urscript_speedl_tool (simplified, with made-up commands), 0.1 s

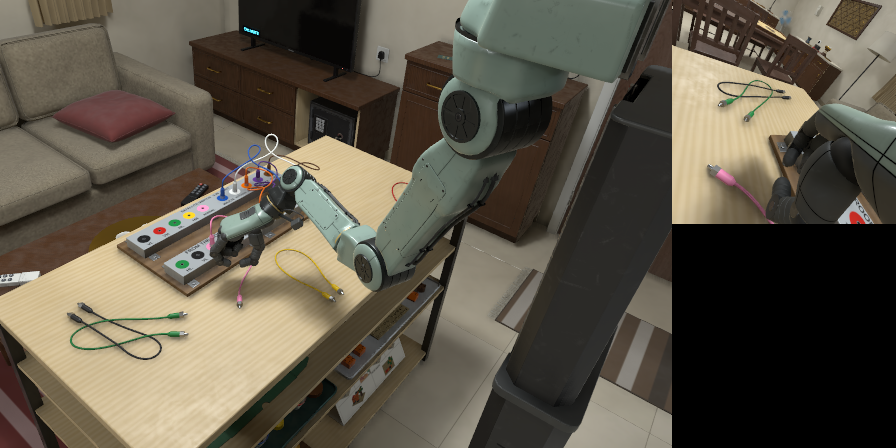R -173 870 1012, -13 98 -14, -96 -16 -22, 7, tips 23 37 129, 24 75 130, 8 52 89, -14 48 80. Base. Camera 931, 5 58 81, 100 -9 0

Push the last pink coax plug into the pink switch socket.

speedl(in_tool([0.035, -0.020, 0.037, 0.09, 0.56, 0.28]), a=5)
rq_move(239)
set_thumb([0.000, 0.000, 0.000])
set_index([0.000, 0.000, 0.000])
set_middle([0.000, 0.000, 0.000])
set_ring([0.000, 0.000, 0.000])
set_base([0.000, 0.000, 0.00])
